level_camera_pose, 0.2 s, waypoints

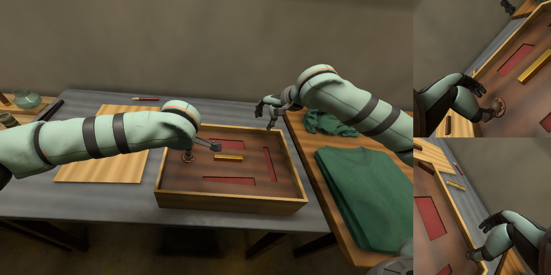R 209 354 415, 1 100 1, -32 0 95, 50, tips 13 8 105, 18 70 106, 3 70 106. L -22 392 322, 1 100 0, -2 0 -100, 36, tips 12 -15 104, 18 -64 105, 3 -64 105. Base. Head -19 35. Camera 524, 5 73 68, 100 -7 0
R552588354501600501468500595050t500500500i500500500m500500500 L494598330501600500498500400036t500500500i500500500m500500500 B500500500 E500500

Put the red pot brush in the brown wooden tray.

L494593330500600499498499400036
